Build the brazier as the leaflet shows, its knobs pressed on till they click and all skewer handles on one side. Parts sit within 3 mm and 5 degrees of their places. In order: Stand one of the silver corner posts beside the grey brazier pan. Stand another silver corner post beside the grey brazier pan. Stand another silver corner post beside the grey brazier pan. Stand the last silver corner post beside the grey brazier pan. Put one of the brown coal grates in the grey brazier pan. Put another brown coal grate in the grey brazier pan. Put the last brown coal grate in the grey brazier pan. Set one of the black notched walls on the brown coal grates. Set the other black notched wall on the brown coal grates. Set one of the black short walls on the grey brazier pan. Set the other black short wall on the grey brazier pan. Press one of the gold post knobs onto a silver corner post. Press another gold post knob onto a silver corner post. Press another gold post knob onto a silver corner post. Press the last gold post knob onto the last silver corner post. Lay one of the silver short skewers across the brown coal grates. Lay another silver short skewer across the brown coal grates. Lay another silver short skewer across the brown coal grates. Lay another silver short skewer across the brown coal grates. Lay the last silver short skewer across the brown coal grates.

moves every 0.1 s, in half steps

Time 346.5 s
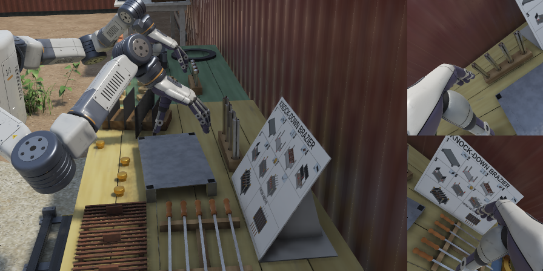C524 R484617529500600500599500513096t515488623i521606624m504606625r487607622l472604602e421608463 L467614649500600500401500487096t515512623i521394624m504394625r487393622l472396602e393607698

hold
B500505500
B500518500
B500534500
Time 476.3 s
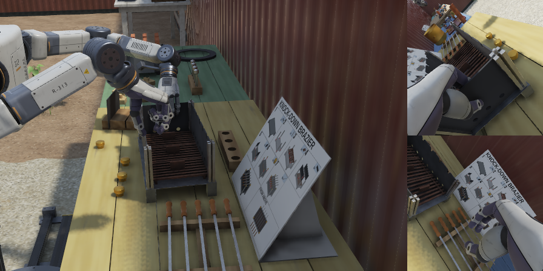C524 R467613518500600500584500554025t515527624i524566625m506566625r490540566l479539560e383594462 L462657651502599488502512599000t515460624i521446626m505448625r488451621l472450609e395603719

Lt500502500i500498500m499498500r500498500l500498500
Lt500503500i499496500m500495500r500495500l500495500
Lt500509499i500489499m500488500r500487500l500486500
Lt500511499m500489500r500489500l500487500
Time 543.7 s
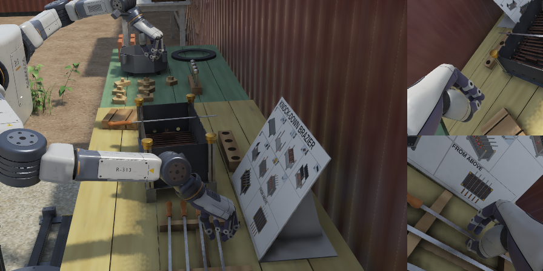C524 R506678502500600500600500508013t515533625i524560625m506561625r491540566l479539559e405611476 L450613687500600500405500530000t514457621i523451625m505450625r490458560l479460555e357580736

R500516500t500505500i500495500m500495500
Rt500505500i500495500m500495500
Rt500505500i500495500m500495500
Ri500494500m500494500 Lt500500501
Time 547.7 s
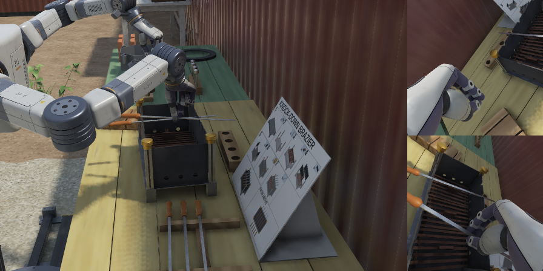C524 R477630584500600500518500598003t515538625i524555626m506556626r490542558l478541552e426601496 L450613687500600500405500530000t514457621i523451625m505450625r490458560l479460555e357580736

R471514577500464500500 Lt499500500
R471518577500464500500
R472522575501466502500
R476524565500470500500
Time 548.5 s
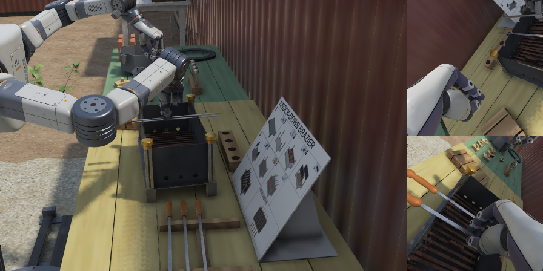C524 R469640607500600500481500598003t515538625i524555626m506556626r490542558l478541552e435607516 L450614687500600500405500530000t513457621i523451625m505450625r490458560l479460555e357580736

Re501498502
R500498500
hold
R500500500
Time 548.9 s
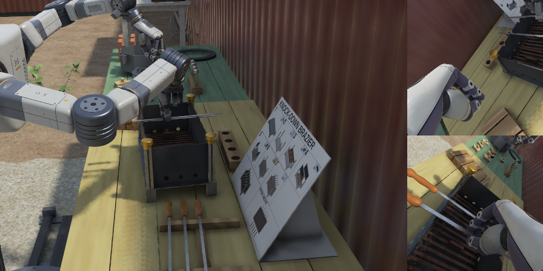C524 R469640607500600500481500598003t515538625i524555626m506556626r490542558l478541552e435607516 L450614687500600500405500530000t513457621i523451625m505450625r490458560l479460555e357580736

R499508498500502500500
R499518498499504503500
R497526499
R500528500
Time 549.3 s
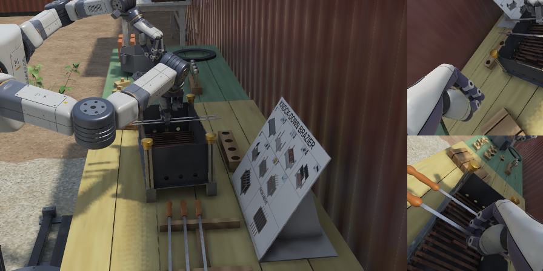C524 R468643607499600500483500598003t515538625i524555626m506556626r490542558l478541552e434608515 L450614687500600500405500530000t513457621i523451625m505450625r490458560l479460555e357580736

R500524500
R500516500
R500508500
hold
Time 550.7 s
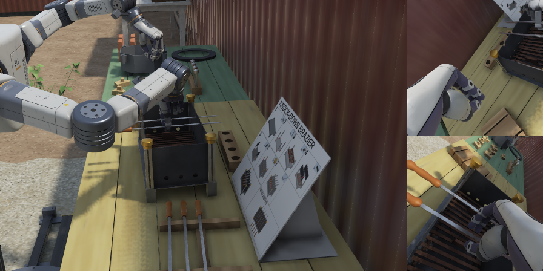C524 R468646607499600500483500598022t515528625i524565625m507565625r490541561l478541555e434610515 L450614687500600500405500530000t513457621i523451625m505450625r490458560l479460555e357580736

R500498500
R500490500t500501500r500500502l501499503
R499478498500502500500r500500502l500500502
R504468486500508500500
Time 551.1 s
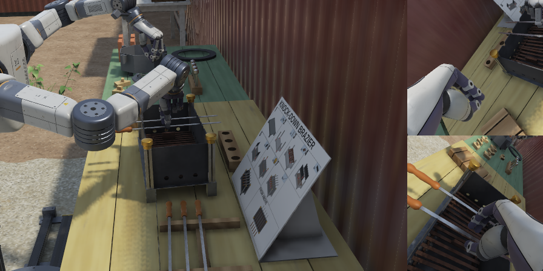C524 R468643606499600500484500599022t515529625i524565625m507565626r490541564l479539559e434609515 L450614687500600500405500530000t513457621i523451625m505450625r490458560l479460555e357580736

R510464469500516500500r500499501
R515468447500524500500r500499501
R518476432500530500500
R522482422500534500500e468486430
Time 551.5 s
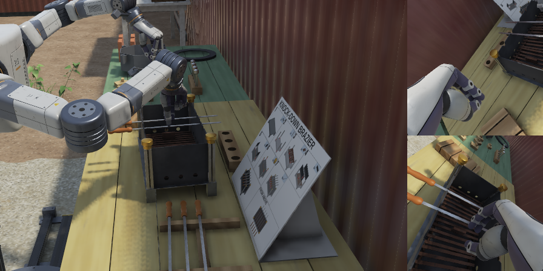C524 R471638597499600500499500600022t515529625i524565625m507565626r490541565l479539559e431606506 L450614687500600500405500530000t513457621i523451625m505450625r490458560l479460555e357580736

R522486420500536500500r500500501e468482433
R522492420500536500500
R521496421500536500500
R521500421500536500500
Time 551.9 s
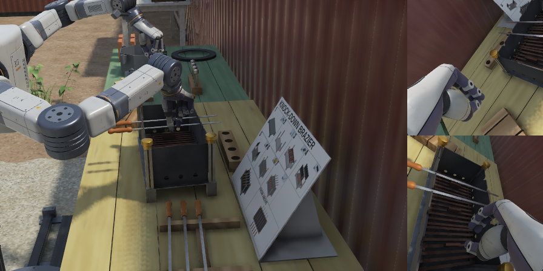C524 R476636578499600501529500596022t515529625i524565625m507565626r490541566l479539559e423604493 L450613687500600500405500530000t513457621i523451625m505450625r490458560l479460555e357580736

R522502420500536500500
R522504422499536498500
R521506421499536498500
R521510421498536501500e460492459
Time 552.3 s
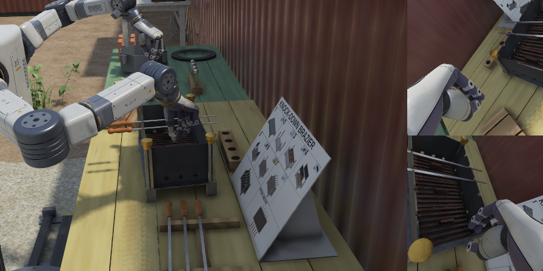C524 R481637561500600501553499585022t515529625i524565625m507565626r490541566l479539559e415603482 L450613687500600500405500530000t513457621i523451625m505450625r490458560l479460555e357580736

R522514420498536501500e463490464
R523516421500536500500e461492465
R522518422500536500500
R521520421500536500500
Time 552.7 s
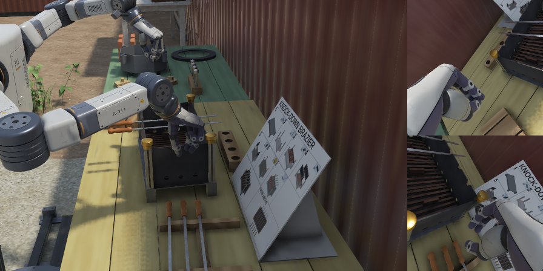C524 R485640546499600501571500570022t515529625i524565625m507565626r490541566l479539559e407602475 L450614687500600500405500530000t513457621i523451625m505450625r490458560l479460555e357580736

R521522421499536498500
R521526421499536498500
R522530422498534501500
R522536422498534501500
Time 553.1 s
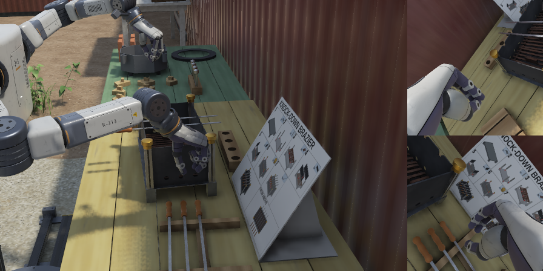C524 R489645529500600501587500550022t515529625i524565625m507565626r490541566l479539559e400602471 L450613687500600500405500530000t513457621i523451625m505450625r490458560l479460555e357580736

R522540422500536500500
R520546423499536498500
R519552426499534498500
R520562431500532500500
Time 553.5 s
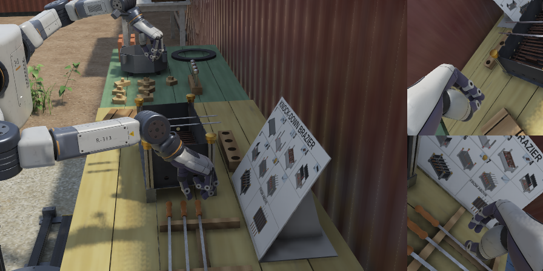C524 R494656511500600501597500523022t515529625i524565625m507565626r490541566l479539559e396604468 L450613687500600500405500530000t513457621i523451625m505450625r490458560l479460555e357580736

R518570436498528501500
R514572452498522501500e505510504
R510568469499514498500
R505550485499508498500
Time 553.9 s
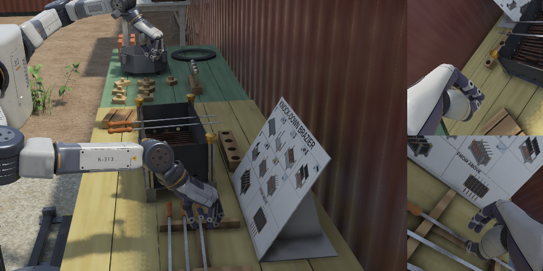C524 R496671502500600500600500509022t515529625i524565625m507565626r490541566l479539559e397606469 L450614687500600500405500530000t513457621i523451625m505450625r490458560l479460555e357580736

R499536494
R499516498
hold
hold
R501510502
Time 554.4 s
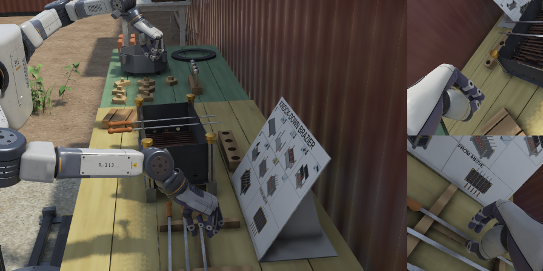C524 R496674501500600500600500508022t515529625i524565625m507565626r490541566l479539559e397608470 L450614687500600500405500530000t513457621i523451625m505450625r490458560l479460555e357580736

R501522502t500506500i500495500m500494500
R500528500 Lt500501500
R500524500502500499500t500506500i500495500m500494500
R500514500t500506500i500495500m500494500
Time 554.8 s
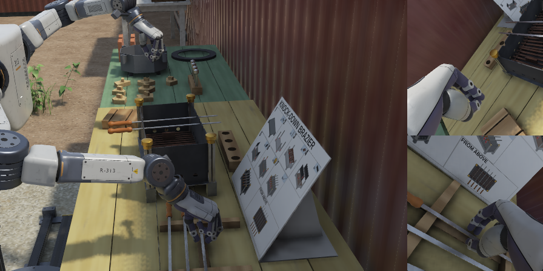C524 R496679502500600500600500508011t515534625i524560625m507560626r490541566l479539559e397610470 L450614687500600500405500530000t514457621i523451625m505450625r490458560l479460555e357580736

Rt500506500i500495500m500494500
Rt500506500i500495500m500494500
Rt500501499i500494500m500499499
Rt500506498i499498499m499497498 Lt500500501
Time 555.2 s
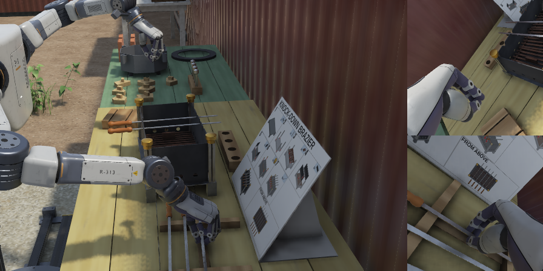C524 R496679502500600501600500508004t515537626i524556626m507556627r490541566l479539559e397610470 L450613687500600500405500530000t514457621i523451625m505450625r490458560l479460555e357580736

Rt501511496i499497498m499495497r500500498l500500498
Rt501512496r500500497
Rt501511497l501500497
Ri499496499r500500497
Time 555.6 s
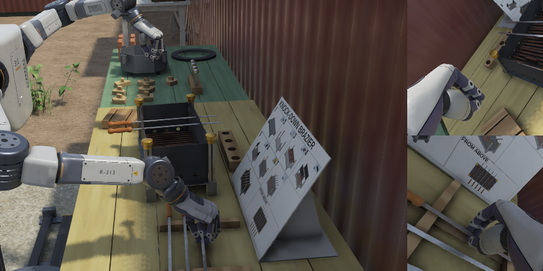C524 R496679502500600501600500508003t515538625i524556625m506556626r490540564l479539557e397610470 L450614687500600500405500530000t514457622i523451625m505449625r490458560l479460555e357580736

Rr500500497l501501498
R500498500l500500498
R500490500r500500497l500500498
R500478500
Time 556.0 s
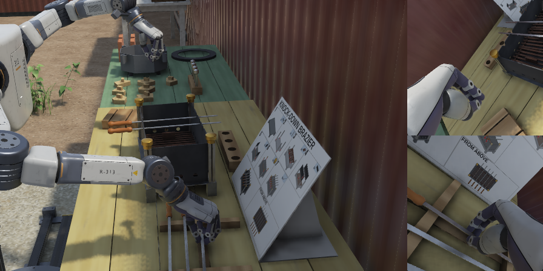C524 R496679502500600500600500508003t515538625i524556626m506556626r490540561l479540555e397610470 L450614687500600500405500530000t514457622i523451625m505449625r490458560l479460555e357580736

R500458500r500501498l500501498
R500438500
R500416500
R501402502500498500500r499501499l500501499
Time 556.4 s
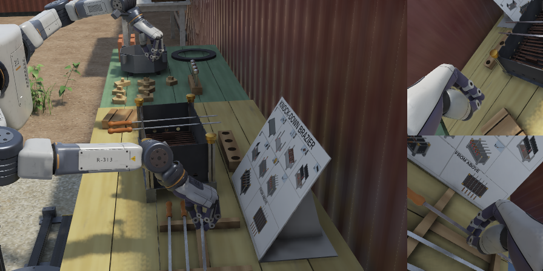C524 R496666501500600500600500508003t515538625i524556626m506556626r491541559l479541553e396606469 L450614687500600500405500530000t514457622i523451625m505449625r490458560l479460555e357580736

R497394511500492500500
R494392522500486500500
R491402536498478501500
R488412547498472501500e508476502
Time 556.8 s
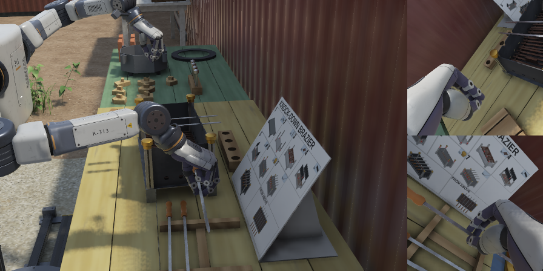C524 R495645506501600500598499518003t515538625i524556626m506556626r490542558l478542552e396601468 L450613687500600500405500530000t514457622i523451625m505449625r490458560l479460555e357580736

R484426556500466500500
R482440557501462502500
R482454560501462502500
R483460561501462502500
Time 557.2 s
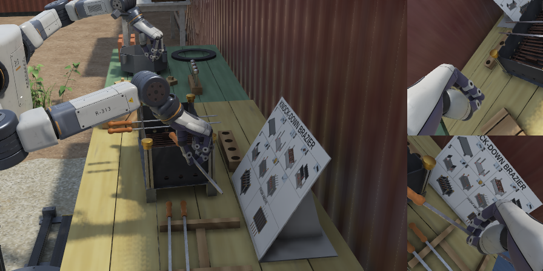C524 R492631518500600500590500543003t515538625i524556626m506556626r490542558l478542552e399598469 L450613687500600500405500530000t514457622i523451625m505449625r490458560l479460555e357580736

R484468560500462500500
R484474560500462500500
R482480560500462500500
R482482560501460502500
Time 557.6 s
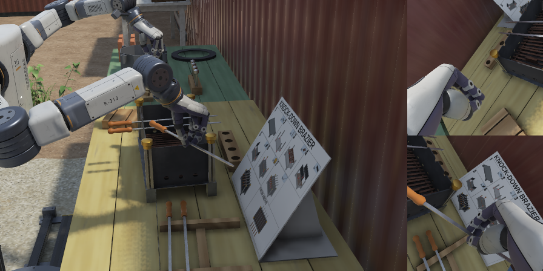C524 R488625531500600499575500566003t515538625i524556626m506556626r490542558l478542552e404598472 L450614687500600500405500530000t514457622i523451625m505449625r490458560l479460555e357580736

R482486560503462501500
R483490561503462501500e529496522
R482494560500462500500
R482496560500462500500
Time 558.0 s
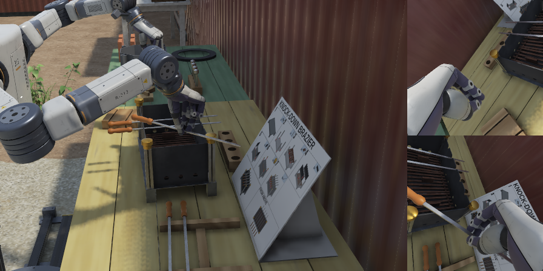C524 R484623543500600500554500584003t515538625i524556626m506556626r490542558l478542552e409598477 L450613687500600500405500530000t514457622i523451625m505449625r490458560l479460555e357580736

R483500561500462500500
R483502558500462500500
R482506560500462500500t500509497i499495498m500496498r500501499
R482510560501462502500
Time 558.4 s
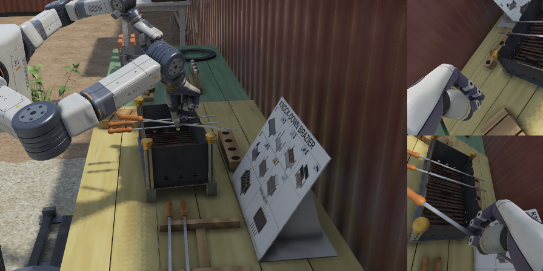C524 R480623556500600500528500596003t515538625i524556626m506556626r490542558l478542552e416599483 L450614687500600500405500530000t514457622i523451625m505449625r490458560l479460555e357580736

R483514561501462502500
R483520561500462500500
R482528560500462500500e532510542
R482536557500464500500e529512541
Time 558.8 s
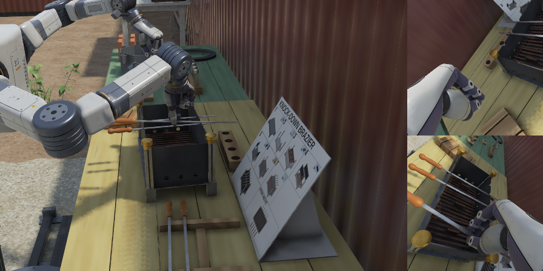C524 R477627567500600500503500600003t514538625i524556625m507556626r490543557l478542552e423602492 L450614687500600500405500530000t514457622i523451625m505449625r490458560l479460555e357580736

R486544548500470500500e519520533
R487550538500476500500e513524527
R493546523500486500500e507520517
R498532508500494500500e501514506
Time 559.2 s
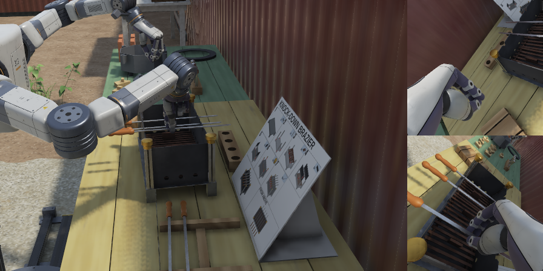C524 R474637577500600500482500598003t514538625i524556625m507556626r490543557l478542552e427606498 L450614687500600500405500530000t514457622i523451625m505449625r490458560l479460555e357580736

R498518501e497510499
R500504500e500500500
hold
hold
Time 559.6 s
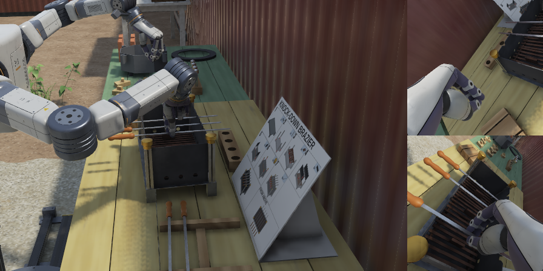C524 R474640577500600500481500598003t514538625i524556625m507556626r490543557l478542552e426607498 L450613687500600500405500530000t514457622i523451625m505449625r490458560l479460555e357580736

R499508498502502499500
R498518497502504496500
R498526497
R499528498
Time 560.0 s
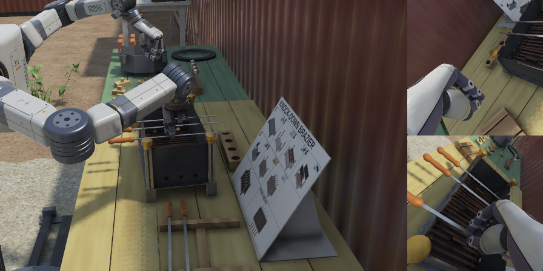C524 R474643577501600501483499599003t514538625i524556625m507556626r490543557l478542552e425609496 L450613687500600500405500530000t514457622i523451625m505449625r490458560l479460555e357580736

R498524501
R500516500
R500508500
hold
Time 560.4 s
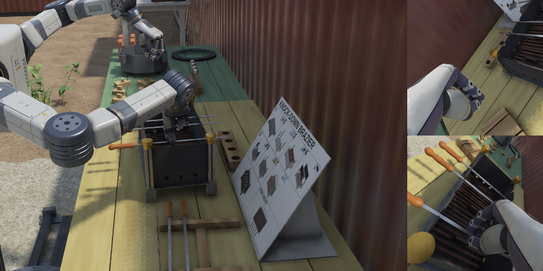C524 R474647577501600501483499599003t514538625i524556625m507556626r490543557l478542552e425610496 L450614687500600500405500530000t514457622i523451625m505449625r490458560l479460555e357580736

hold
Rt501505498i500498499m500498499
Rt501500500i500500501m500499500
R500498500t500498500i500502500m500502500
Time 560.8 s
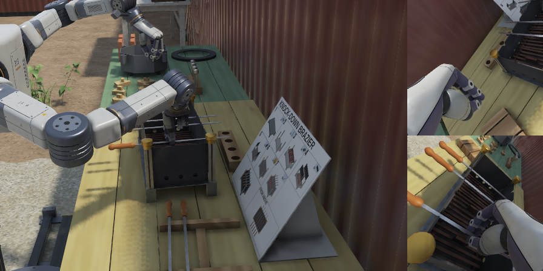C524 R474647577501600501483499599004t515537625i524556626m507556626r490543557l478542552e425610496 L450614687500600500405500530000t514457622i523451625m505449625r490458560l479460555e357580736

Rt500496500i500504500m500504500
Rt500490499i500510499m500510499r500500502l500500502
Rt500492500i500508500m500508500r500498504l500498504
Rt500495500i500505500m500505500r500500504l500499503
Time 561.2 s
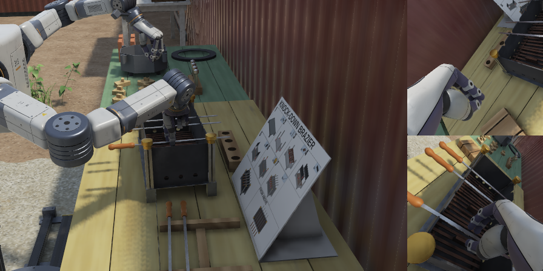C524 R474646577501600501483499599020t515529624i524564625m507564625r490542559l478541554e425610496 L450614687500600500405500530000t514457622i523451625m505449625r490458560l479460555e357580736

R500498500r500498506l501498504
R500488500l501499504
R500476500500502500500m500499500
R503466489500508500500r500500502
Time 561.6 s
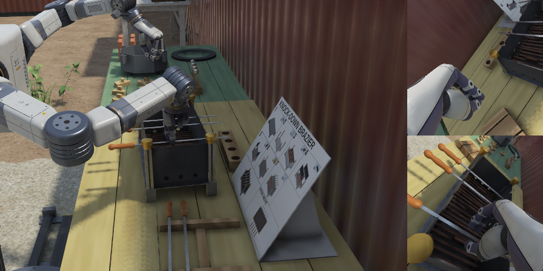C524 R474644577502600501484499599022t515528625i524565625m507565626r490540565l479539559e425609496 L450614687500600500405500530000t514457622i523451625m505449625r490458560l479460555e357580736

R504462475500516500500l500500501
R505466458500526500500
R510476446500534500500
R511488440500536500500
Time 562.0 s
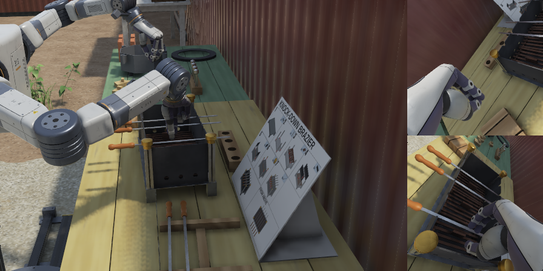C524 R475638571502600501497499600022t515528625i524565625m507565626r490540566l478539560e421606490 L450614687500600500405500530000t514457622i523451625m505449625r490458560l479460555e357580736

R511496440500538500500e460488452
R509502441500538500500e458486453
R510506438500538500500
R508510439500536500500
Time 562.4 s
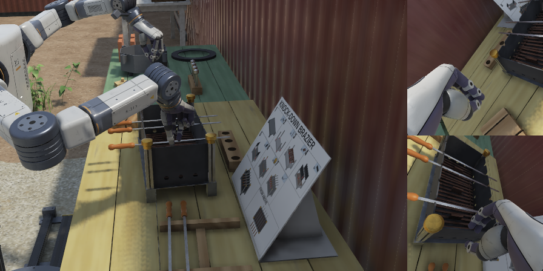C524 R477637558502600500525499597022t515528625i524565625m507565626r490540566l478539560e412604480 L450614687500600500405500530000t514457622i523451625m505449625r490458560l479460555e357580736

R511512440498536501500
R511514440499538503500
R509516441501538502500
R508520439500538500500
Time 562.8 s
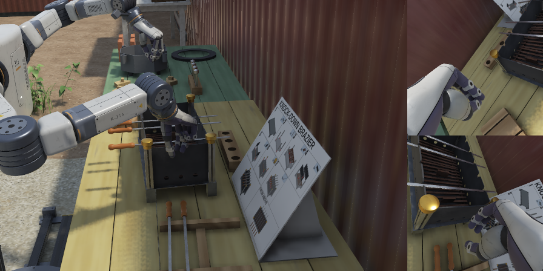C524 R479640544500600500553500585022t515528625i524565625m507565626r490540566l478539560e404603473 L450614687500600500405500530000t514457622i523451625m505449625r490458560l479460555e357580736

R509520441499536498500
R511524440500536500500
R511526440500538500500
R511528440500538500500
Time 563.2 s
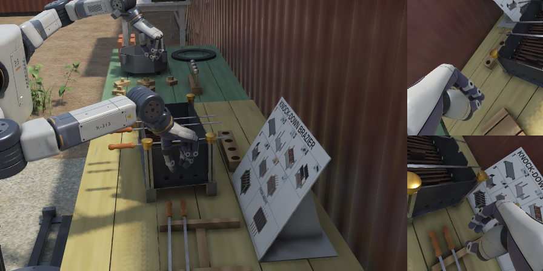C524 R482645531501600500574500567022t515528625i524565625m507565626r490540566l478539560e397603468 L450614687500600500405500530000t514457622i523451625m505449625r490458560l479460555e357580736

R508532439500538500500
R509534441500536500500
R509536441500536500500
R511540440500536500500
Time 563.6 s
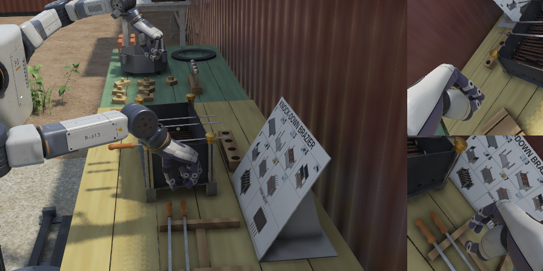C524 R483651520500600500588500547022t515528625i524565625m507565626r490540566l478539560e391603466 L450613687500600500405500530000t514457622i523451625m505449625r490458560l479460555e357580736

R509546441498536501500
R509554441498538501500
R510560446500536500500
R508562454500528500500e497504499
